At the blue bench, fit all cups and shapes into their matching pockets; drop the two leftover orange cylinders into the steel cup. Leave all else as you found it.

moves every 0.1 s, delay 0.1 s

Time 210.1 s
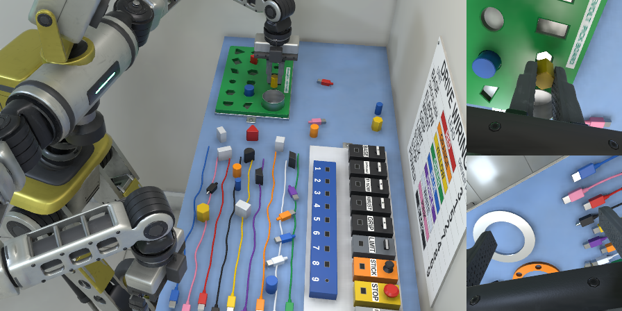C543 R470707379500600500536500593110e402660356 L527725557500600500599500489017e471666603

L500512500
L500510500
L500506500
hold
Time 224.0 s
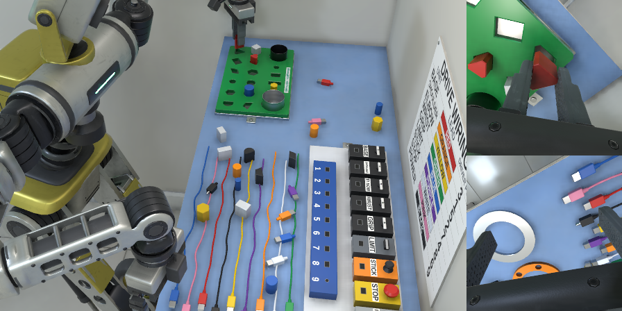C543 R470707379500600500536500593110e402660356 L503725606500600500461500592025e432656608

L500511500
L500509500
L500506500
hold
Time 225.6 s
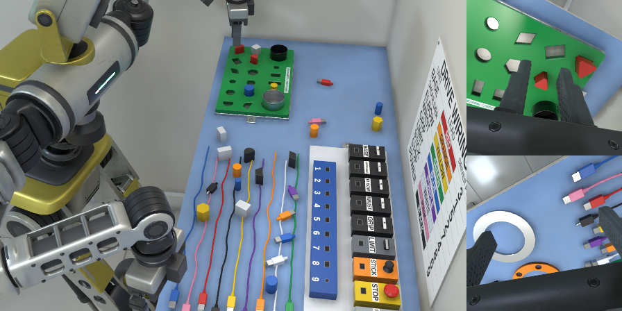C543 R470707379500600500536500593110e402660356 L501711584498600505496495600029e434654608

L493501438502527504500
L493500438502526504500
L492501438502526505500
L493501439502527506500
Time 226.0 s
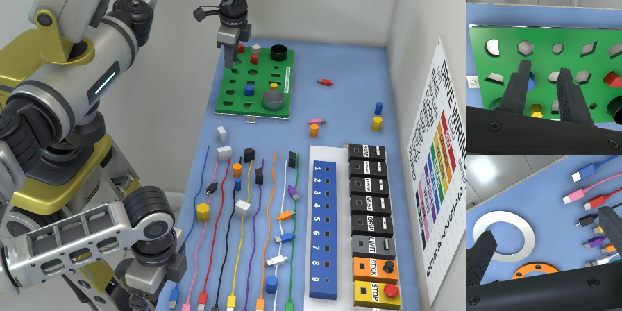C543 R470707379500600500536500593110e402660356 L497711557495599511535491593029e451658608

L493501439502527506500
L493502439501526506500
L493505439501526506500e572523447
L493515443501526507500e559510445
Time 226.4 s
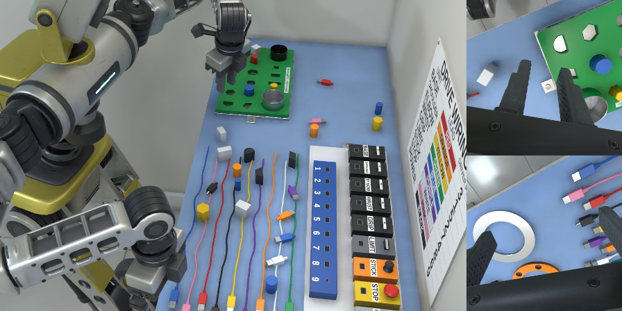C543 R470707379500600500536500593110e402660356 L494712531492598517569493572029e484670595

L494524450501525507500e545500447
L496528468501519506500e526503465
L498526485500513504500e510509484
L499516496499507502500e502506495
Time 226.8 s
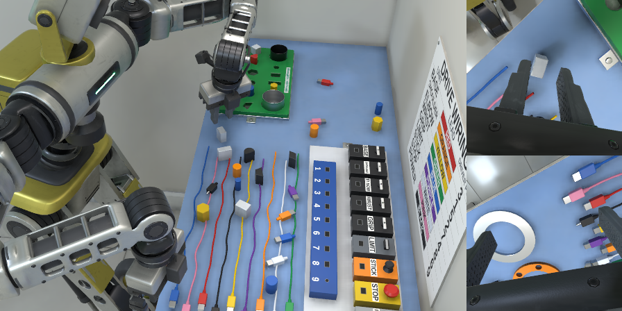C543 R470707379500600500536500593110e402660356 L492722514490597523588499547029e504673574

hold
hold
L500500500
hold
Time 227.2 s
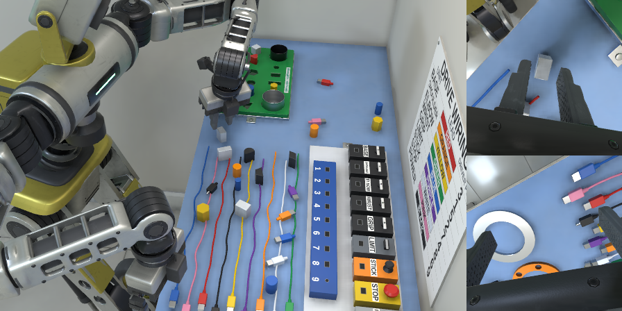C543 R470707379500600500536500593110e402661356 L492724513490597522590500543029e505675573

hold
L500509500500501500500
L500517500
L500518500
L500513500
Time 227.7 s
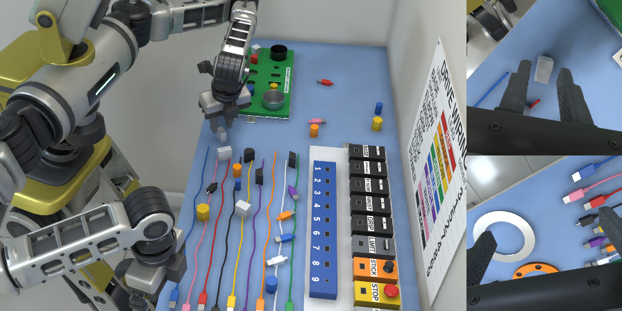C543 R470707379500600500536500593110e402661356 L492728513490597522591500542029e504676573

L500508500
L500504500500500500471
hold
hold
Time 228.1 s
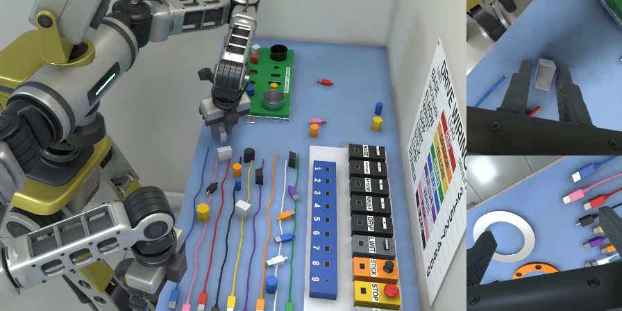C543 R470707379500600500536500593110e402661356 L492732513490597522591500542015e504678573

hold
L500498500
L500489500
L501479502500497500500
L506469511500490500500
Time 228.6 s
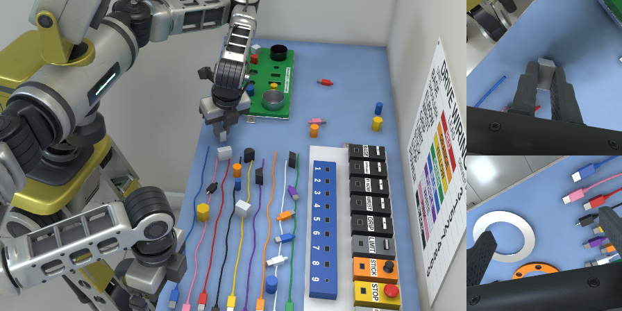C543 R470707379500600500536500593110e402661356 L492730513490597522591500542015e504677573

L513464523500483500500
L521474536500480500500
L526489545500479500500
L528498549500479500500
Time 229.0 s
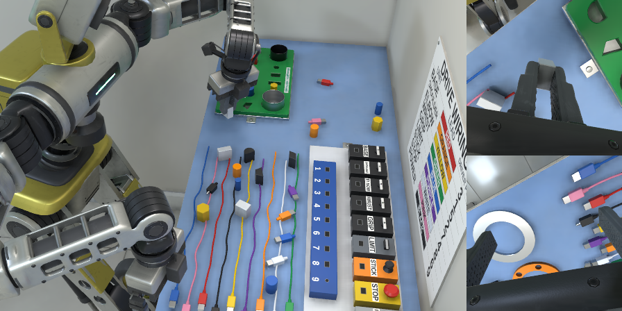C543 R470707379500600500536500593110e402661356 L497718522486597519580500561015e497671583

L529500550501479500500
L530500550501479500500
L529501549501479500500
L529501549500480499500
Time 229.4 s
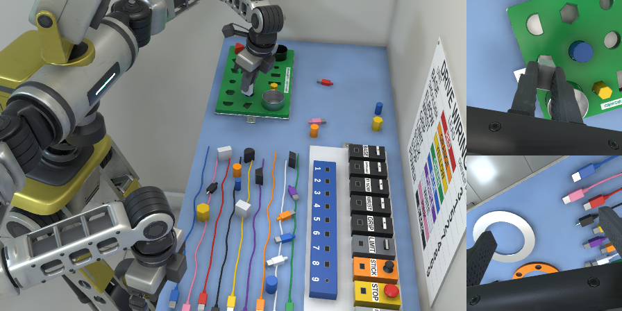C543 R470707379500600500536500593110e402661356 L510717543480597513557501582015e482669597

L529501549500480499500
L529502549501479500500
L528504547501480500500
L522507536501485499500
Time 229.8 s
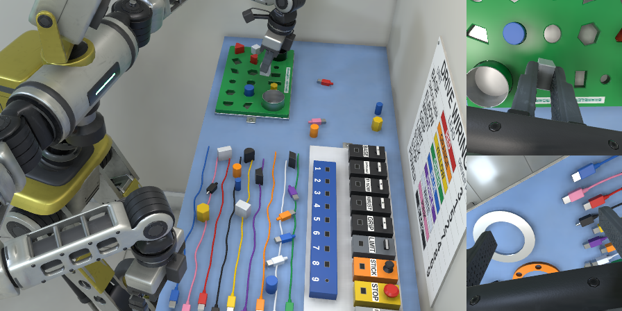C543 R470707379500600500536500593110e402661356 L522717565476597506529501596015e475667601

L514509522501490499500
L507507510501495500500
hold
hold
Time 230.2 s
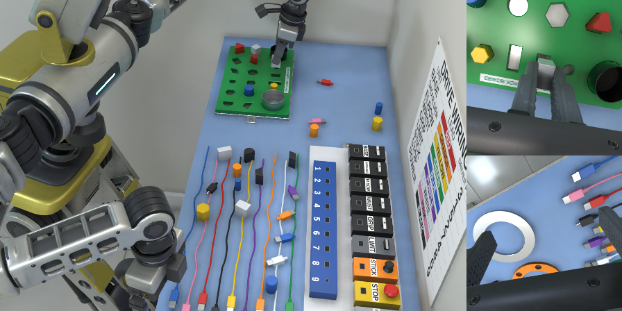C543 R470707379500600500536500593110e402661356 L529720576476597503512500599015e475668601

hold
L500510499
L500519499
L500519500
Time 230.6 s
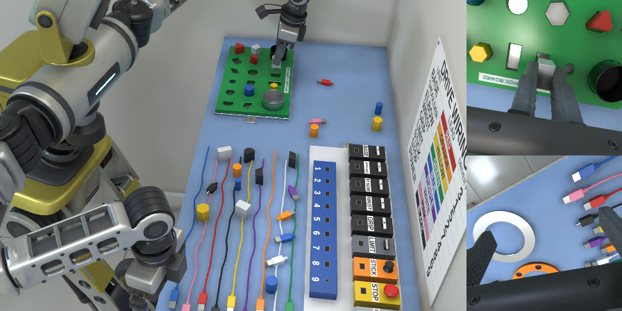C543 R470707379500600500536500593110e402661356 L529722576476597503512500599015e475668601

L499514500
L499511500
L500510500
L500506500
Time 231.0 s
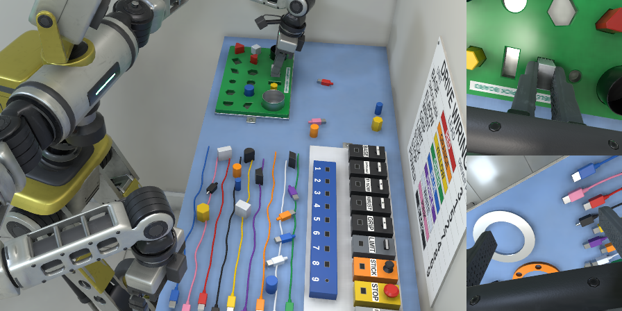C543 R470707379500600500536500593110e402661356 L529729575476597503512500599015e475668601

hold
L500500500
hold
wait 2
L500500500500500500510
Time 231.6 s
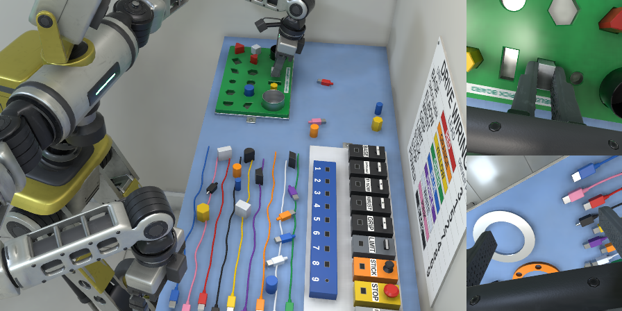C543 R470707379500600500536500593110e402661356 L529730576476597503512500599015e475669601

L500498500500500500508
L500490500
L502479498
L512470493500499497500
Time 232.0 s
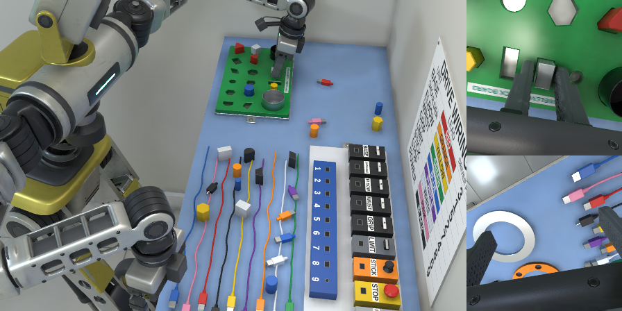C543 R470707379500600500536500593110e402661356 L529727575476597503512500599023e475668601

L524468487500499494507e515498493
L539479479500498492500e526499486
L550493473500498490500e534501478
L555500470500498489500
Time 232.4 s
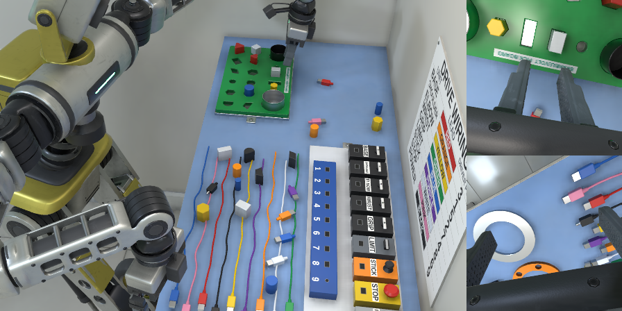C543 R470706379500600500536500593110e402660356 L538717570483599502510499599030e481668597

L555501470500497489500
L555501470499497489500
L556501470499498488500
L556501470499498488500
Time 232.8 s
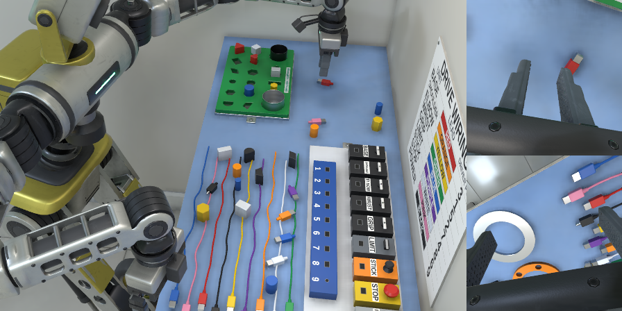C543 R470707379500600500536500593110e402660356 L562717557498600501506499600030e496669584

L555502470499497488500
L554507471499497488500e525500456
L551512473499498489500e521500453
L537517481500498491500
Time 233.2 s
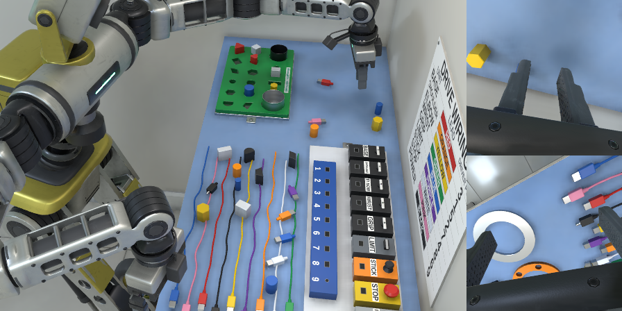C543 R470707379500600500536500593110e402660356 L585718544514599500502500600030e508670566

L520519490500499493500
L509514497
L503505500500500498500
hold
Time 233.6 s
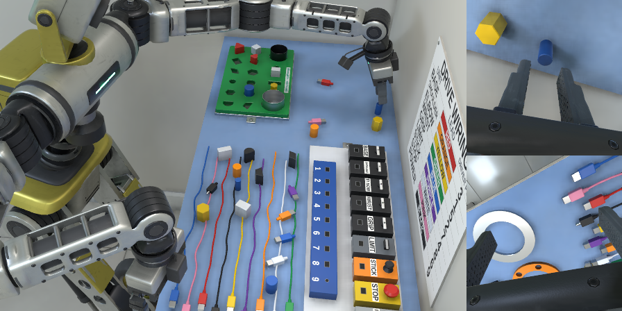C543 R470707379500600500536500593110e402660356 L595724539524597500501500600030e512672556

hold
L500501500
hold
L500505500
